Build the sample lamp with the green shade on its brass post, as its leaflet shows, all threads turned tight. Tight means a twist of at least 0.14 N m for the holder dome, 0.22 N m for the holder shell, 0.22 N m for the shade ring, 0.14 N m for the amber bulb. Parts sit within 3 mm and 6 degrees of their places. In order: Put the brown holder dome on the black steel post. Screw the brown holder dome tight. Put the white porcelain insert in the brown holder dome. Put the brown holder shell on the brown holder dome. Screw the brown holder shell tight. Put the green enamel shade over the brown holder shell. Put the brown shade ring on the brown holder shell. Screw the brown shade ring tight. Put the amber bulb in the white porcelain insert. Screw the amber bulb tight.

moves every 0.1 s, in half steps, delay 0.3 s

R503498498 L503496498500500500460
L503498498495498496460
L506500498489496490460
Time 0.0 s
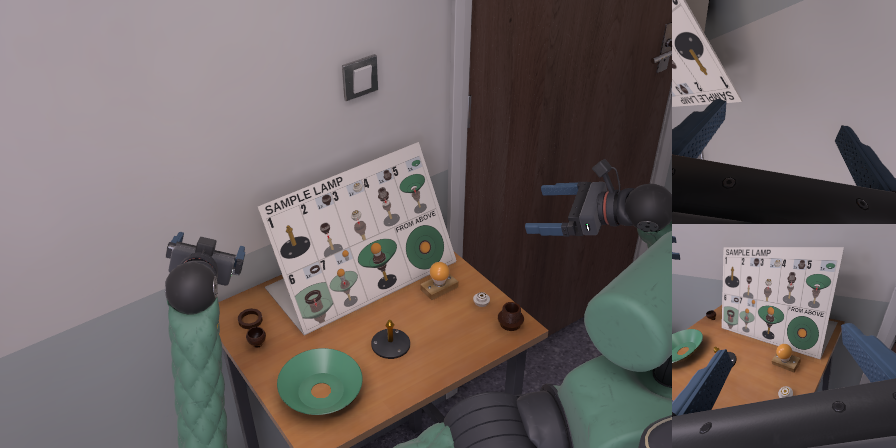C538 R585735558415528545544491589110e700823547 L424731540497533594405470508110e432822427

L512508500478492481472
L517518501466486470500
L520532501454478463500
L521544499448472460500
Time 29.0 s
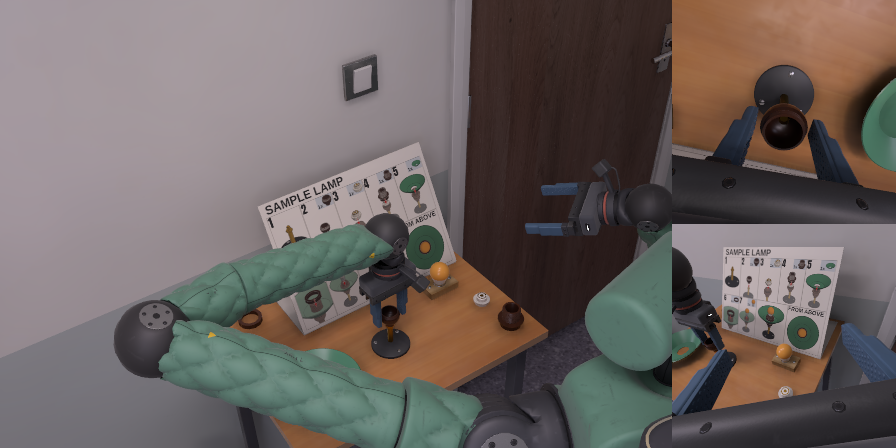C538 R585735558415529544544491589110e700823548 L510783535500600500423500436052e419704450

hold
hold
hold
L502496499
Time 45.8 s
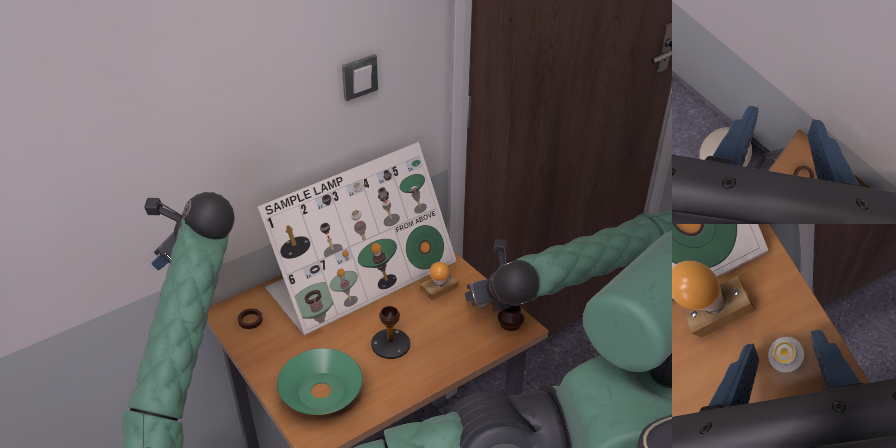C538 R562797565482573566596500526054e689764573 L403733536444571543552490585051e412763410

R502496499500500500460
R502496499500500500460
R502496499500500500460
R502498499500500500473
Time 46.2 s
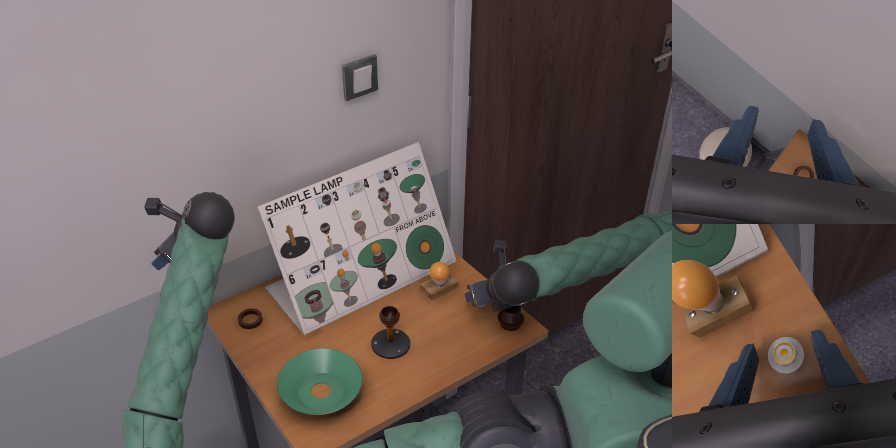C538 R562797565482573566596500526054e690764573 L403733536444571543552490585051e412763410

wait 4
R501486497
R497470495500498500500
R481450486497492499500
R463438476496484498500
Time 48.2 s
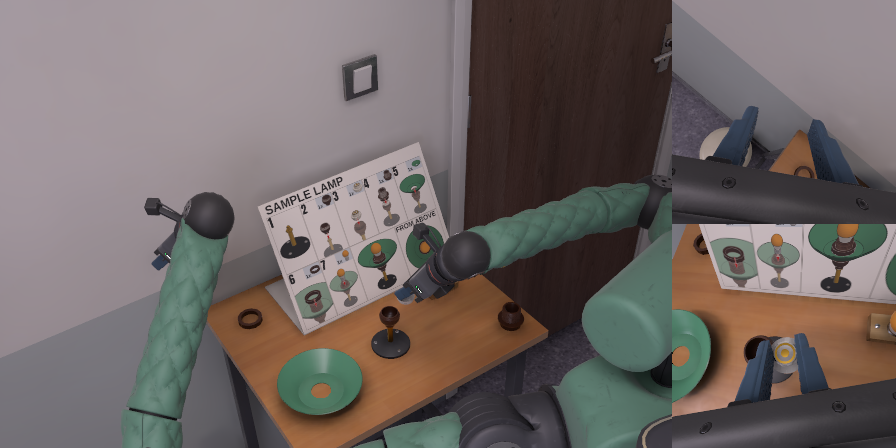C538 R515769539447575539559500580023e654749575 L403733536444571543552490585051e412762409

hold
hold
R502504499
R502512499
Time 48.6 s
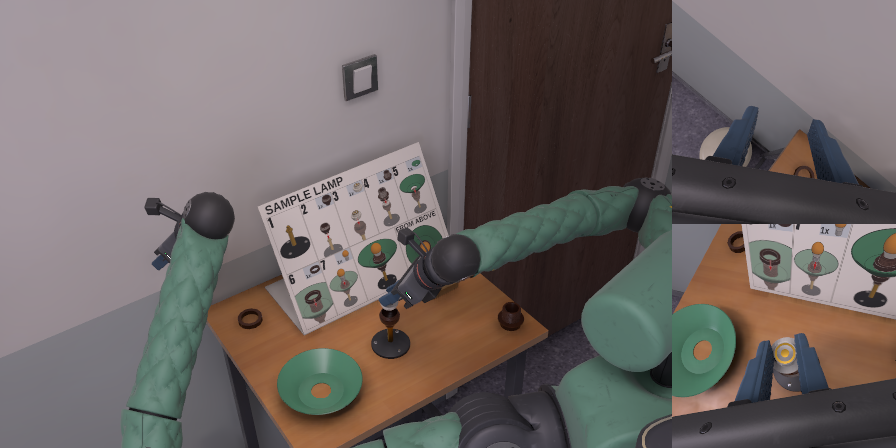C538 R509768535441573535551500586023e650750575 L403733536444571543552490585051e412762409

R502520499
R502520499
R502518499
R503514498
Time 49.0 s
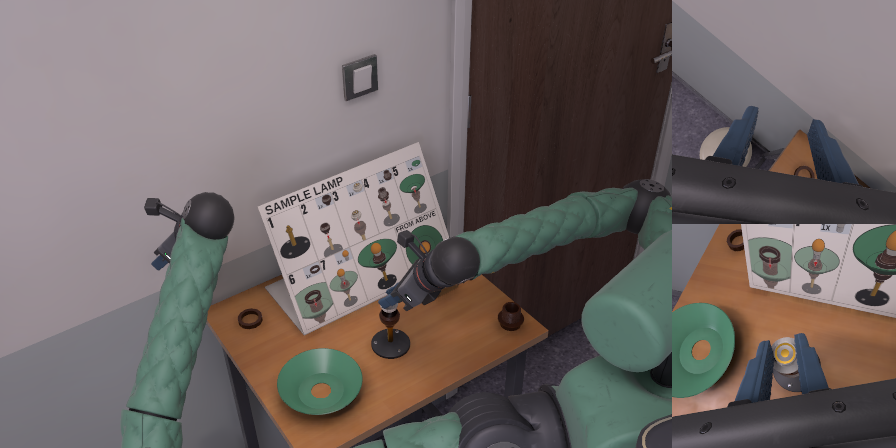C538 R508770535441573535551500586023e650751575 L403733536444571543552490585051e412762409

R503508498e500504500
R502504499
R501500497
hold
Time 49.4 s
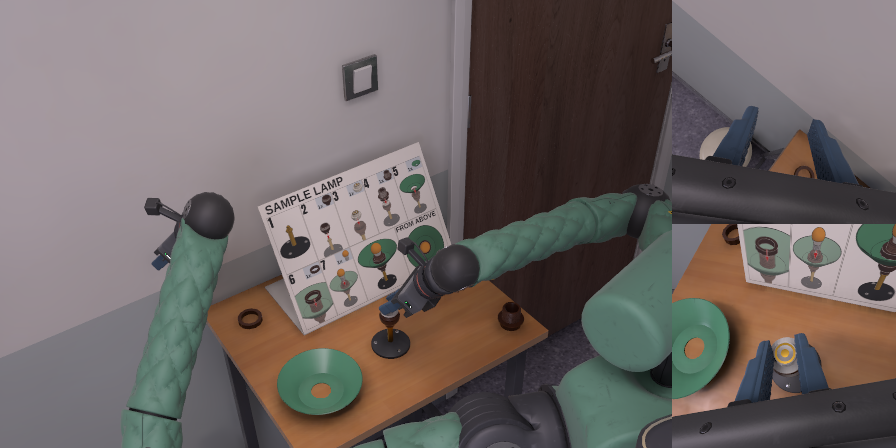C538 R509775535441573535551500586023e650754575 L403733536444571543552490585051e412762409

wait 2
R502498499500500500540
R502498499500500500540
R502498499500500500540
R503498498500500500540
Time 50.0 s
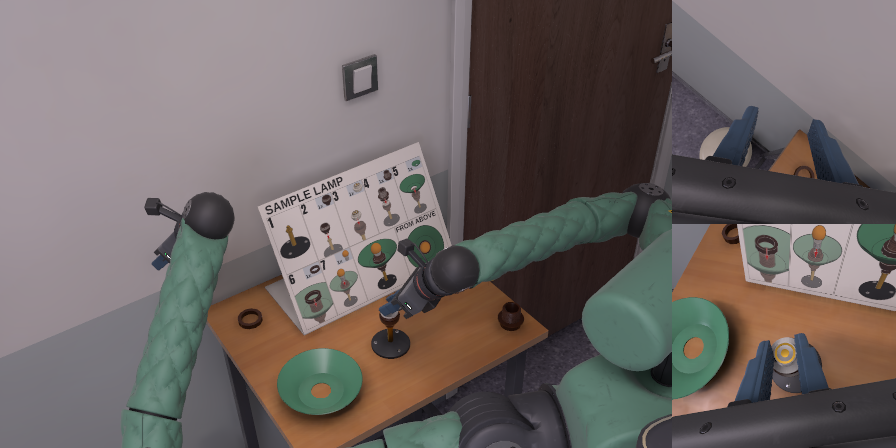C538 R508775535441573535551500586023e650753575 L403733536444571543552490585051e412762409

hold
hold
hold
hold
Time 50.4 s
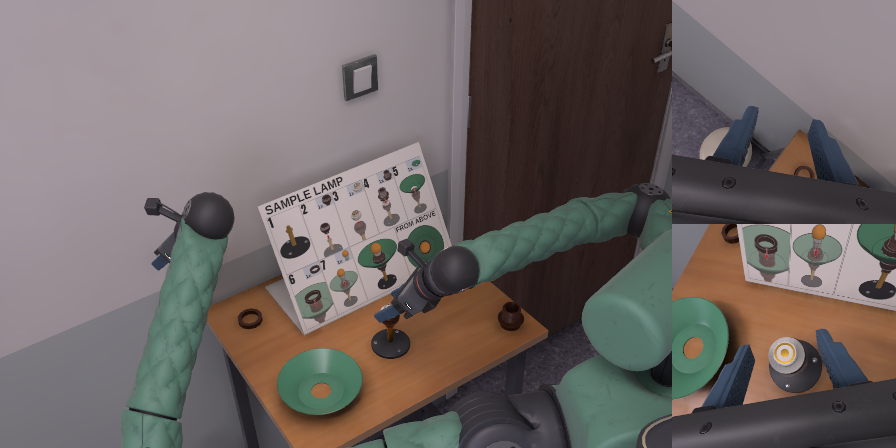C538 R509775535441573535551500586064e650753575 L403733536444571543552490585051e412762409

R505486497
R511474495501498497500
R526464492505492492500
R543458493509482485500
R566466502516464470500
R588482510522446457500
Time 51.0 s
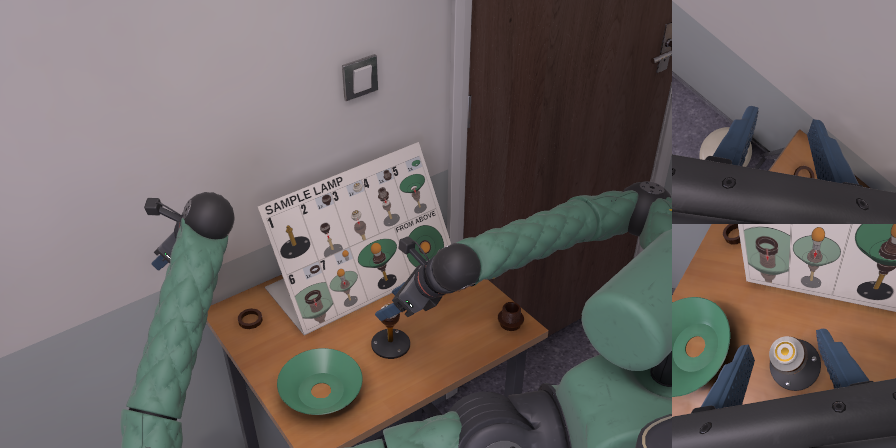C538 R509773535442574535551499586064e651751575 L403733536444571543552490585051e412762409

R601502515524432449500
R607514518523422447500
R607522518518418447500
R606526519515416450500
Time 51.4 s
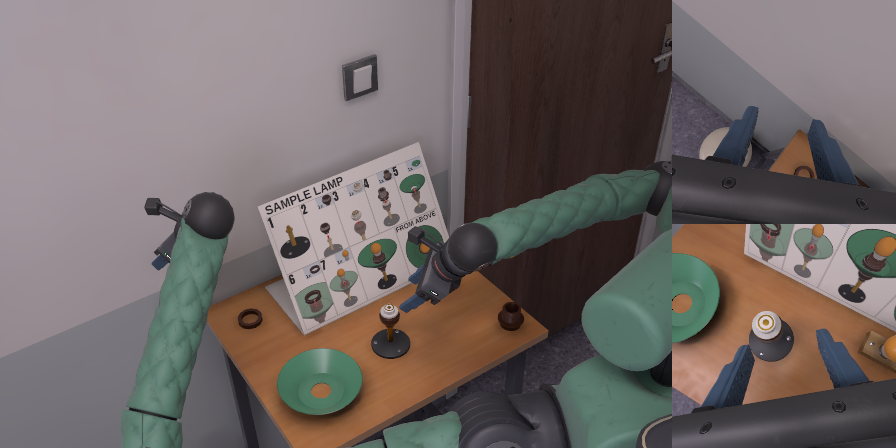C538 R522767535450581530526481595064e661738576 L403733536444571543552490585051e412762409

R606530519510412453500
R605536518505412456500
R605540518500412460500
R600542518495414463500
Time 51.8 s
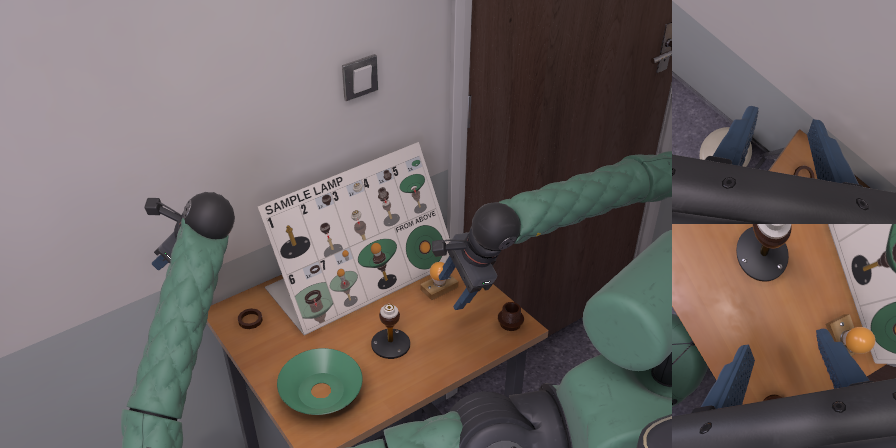C538 R544772539469593518460469586064e679729574 L403733536444571543552490585051e412762409

R591540515494422468500
R566530509493442478500
R542518506494464487500
R518508502498484494500
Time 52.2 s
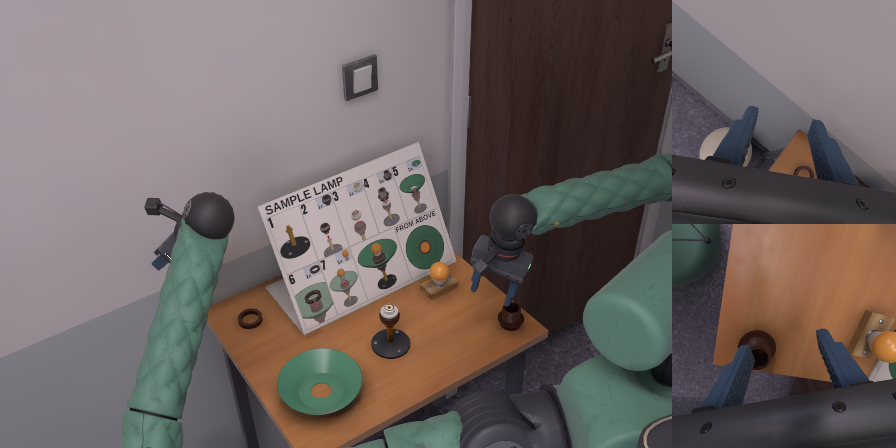C538 R566780544489599505410488542064e694731572 L403733536444571543552490585051e412762409

hold
hold
hold
R502510499
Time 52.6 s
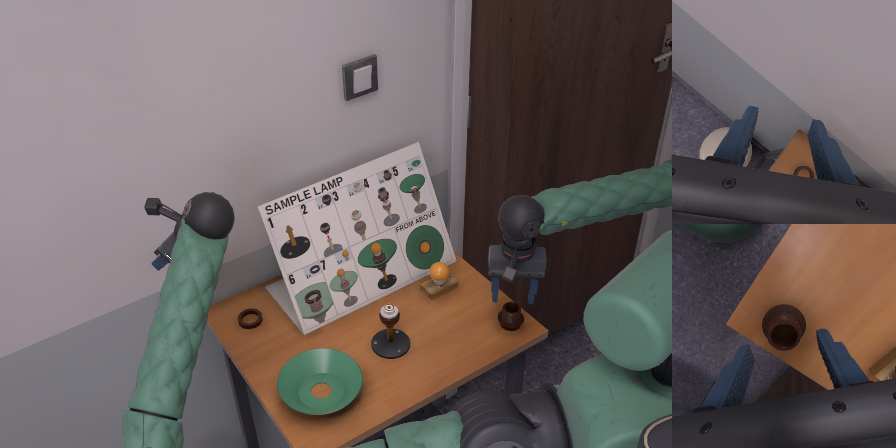C538 R576785545499600500401499514064e699734571 L403733536444571543552490585051e412762409

R502524499
R502538499
R502544499
R502538499500500500500
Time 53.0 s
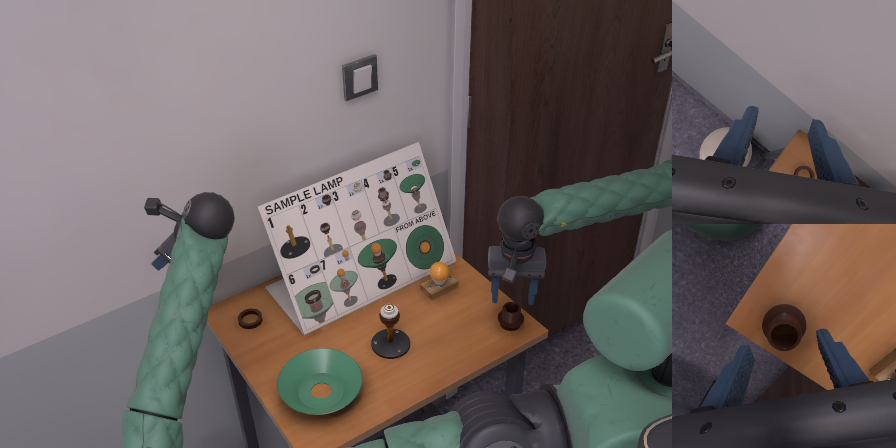C538 R576786545500600500401500514064e699735571 L403733536444571543552490585051e412762409

R502526499e494512502
R502510499e491504501
hold
hold
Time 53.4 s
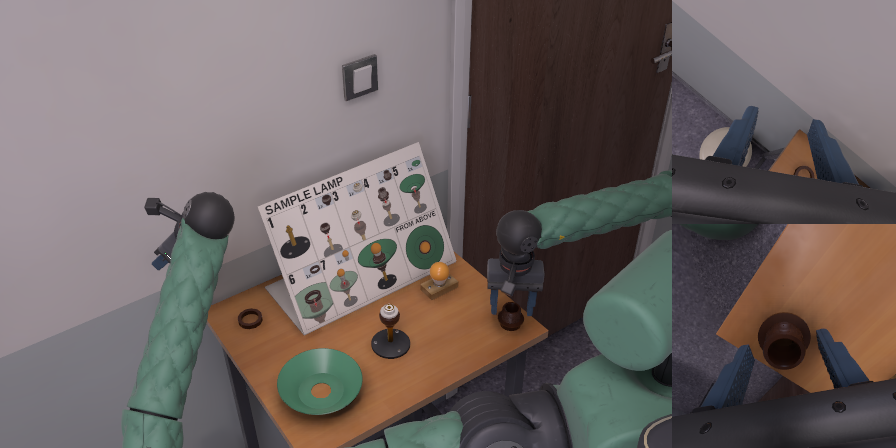C538 R576795545500600500401500514064e699740572 L403733536444571543552490585051e412762409

hold
R502498499500500500460
R502498499500500500460
R502498499500500500460
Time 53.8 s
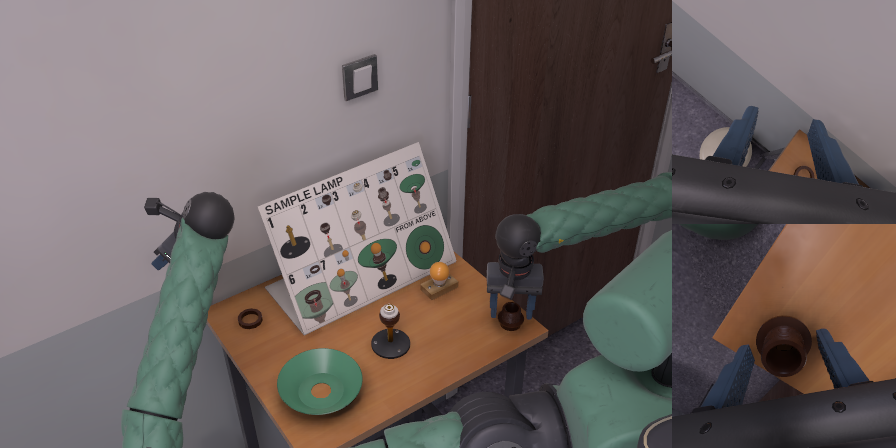C538 R576796545500600500401500514064e699740572 L403733536444571543552490585051e412762409

R502496499500500500462
hold
hold
hold
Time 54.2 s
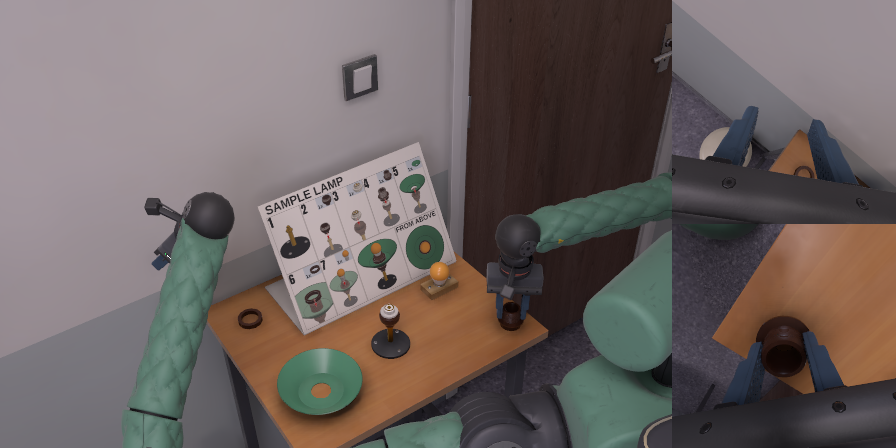C538 R576796545500600500401500514038e699740572 L403733536444571543552490585051e412762409

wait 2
R501486497
R498472497500498500500
R485452495500486500500
R468438492500474500500
R442428488500454500500
R421428485500436500500
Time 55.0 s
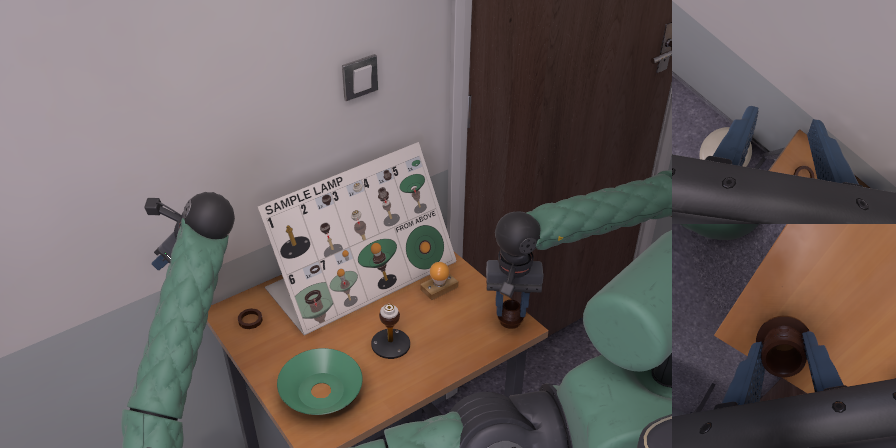C538 R575794545500600500401500513038e698739572 L403733536444571543552490585051e412762409

R404434481500424500500e391474512
R397440481501418502500e383478507
R393446479501416502500e378488503
R390454478501412502500e375496498
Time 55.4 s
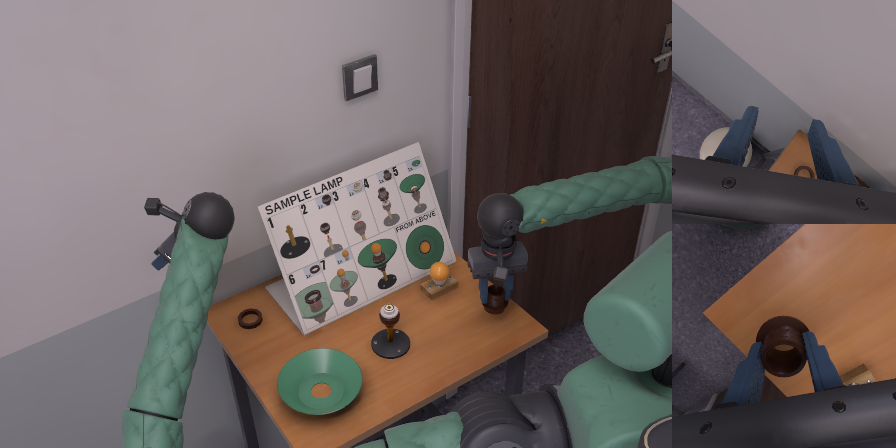C538 R563780543501600500402501481038e685732574 L403733536444571543552490585051e412762409

R385460477500406500500e369498493
R383466478500408500500e371498486
R391474480501414502500
R401482481501420502500
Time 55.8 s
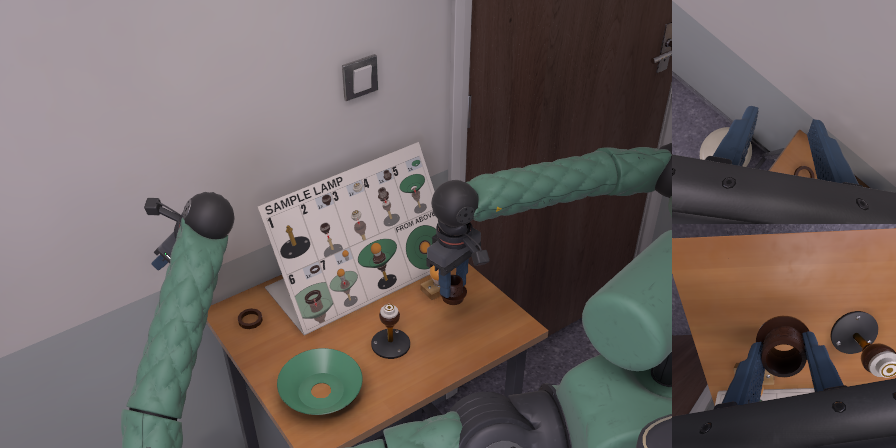C538 R540769540500600500432500427038e660728575 L403733536444571543552490585051e412762409

R431490486501442502500
R456494491501462502500
R481496496501480502500
hold
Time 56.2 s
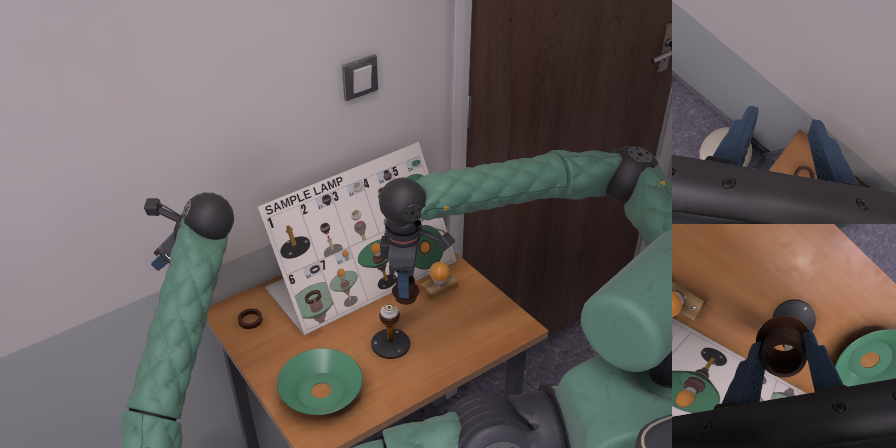C538 R516763536501600500489500401038e636727571 L402733536444571543552490585051e412762409

hold
hold
R502504499
R502514499
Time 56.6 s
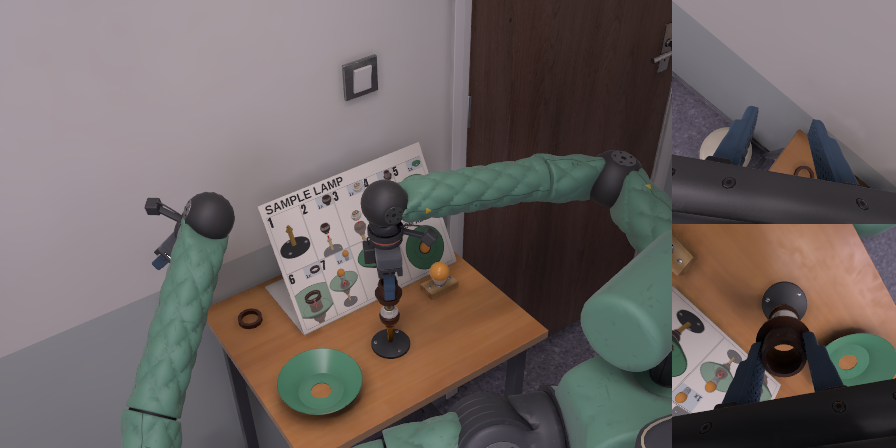C538 R510763535500600501508501400038e630727570 L403733536444571543552490585051e412762409

R503526498498500501500
R503532498
R503528498
R502522499
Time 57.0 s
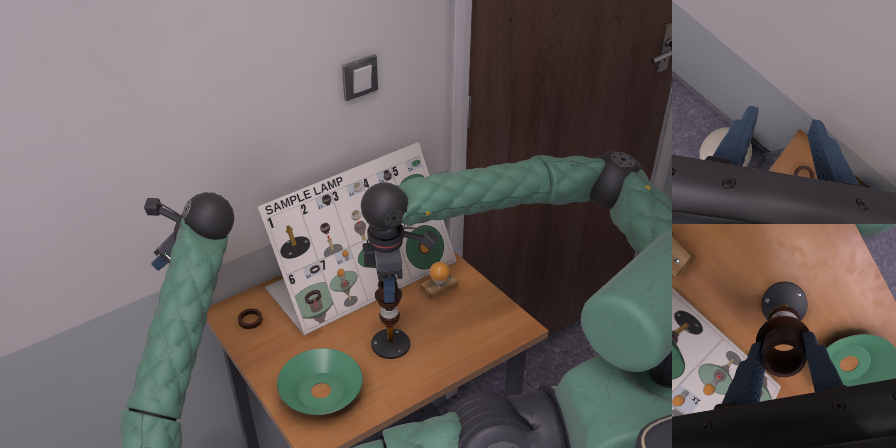C538 R510765535500600501508501400038e630728570 L403733536444571543552490585051e412762409

R502512499
R502504499
hold
R503498498
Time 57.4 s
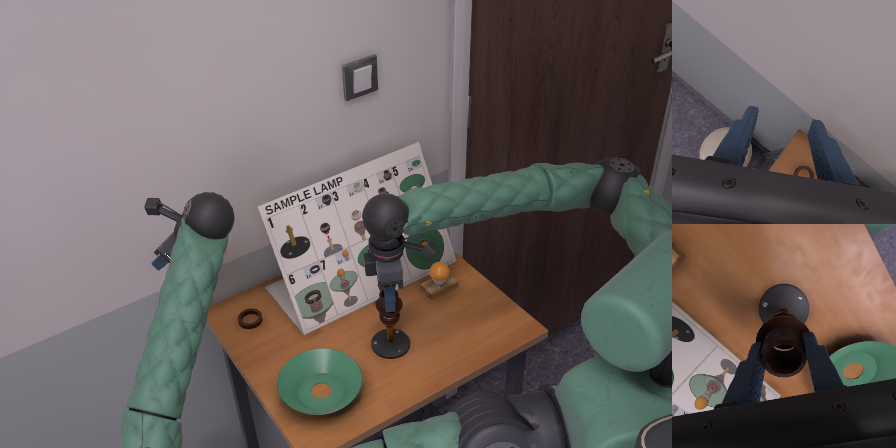C538 R510772535500600500508500400038e630732570 L403733536444571543552490585051e412762409

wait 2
R502500499
R502502499501508502500
R502502499501546502500
R502502499500588500500
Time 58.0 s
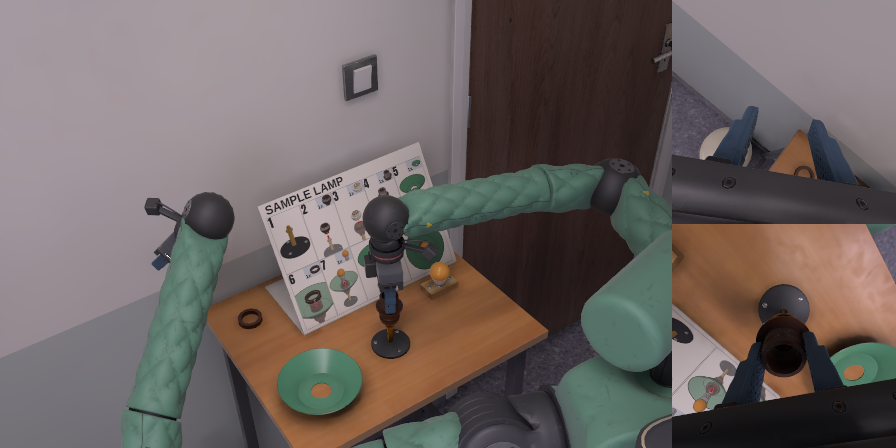C538 R510772535500600500508500400038e630733571 L403733536444571543552490585051e412762409

R502502499500610500500
R502502499500612500500
R502502499500614500500
R503502498500616500500
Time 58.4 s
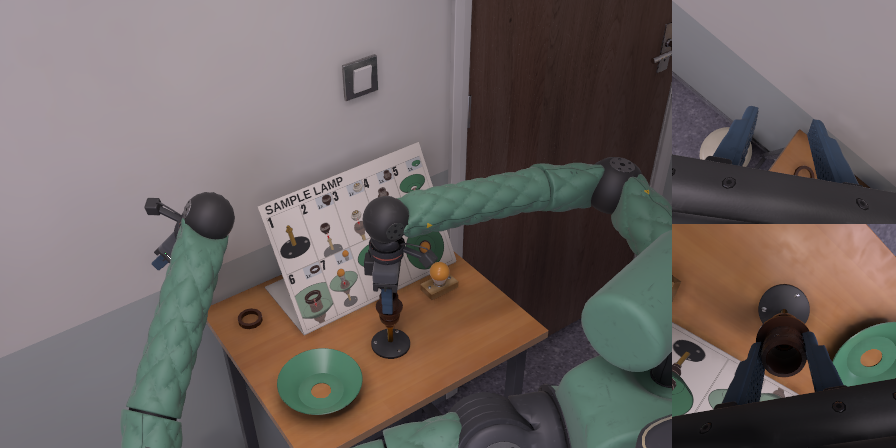C538 R510773535500600500475500403038e630732570 L403733536444571543552490585051e412762409

R503502498501616502500
R503502498500614500500
R502502499500614500500
R503502498500612500500
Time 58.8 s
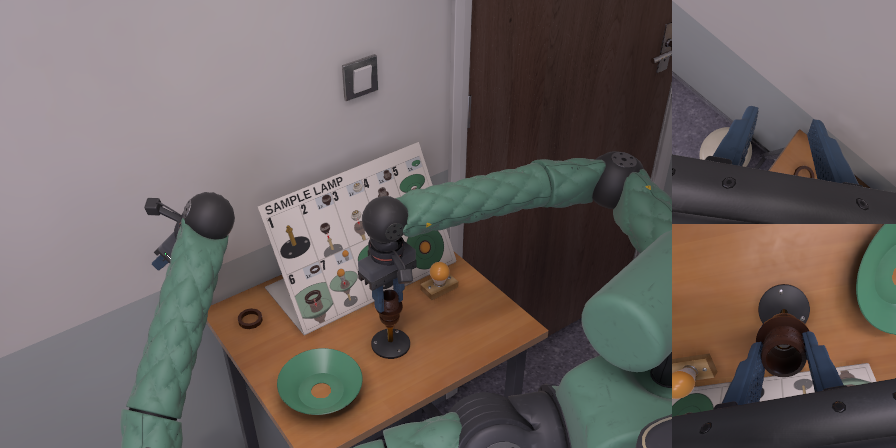C538 R510773535500600500412500452038e631728570 L403733536444571543552490585051e412762409

R503502498500614500500
R503500498500614500500
R503500498500614500500e493474493
R503500498500614500500
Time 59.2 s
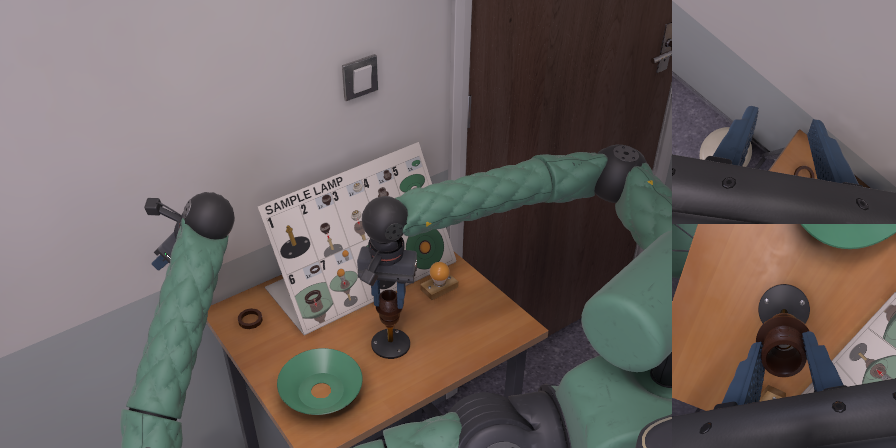C538 R510773535500600500406500533038e631724569 L403733536444571543552490585051e412762409

R503500498500614500500
R503500498500612500500
R503500498499614498500
R502500499499614498500
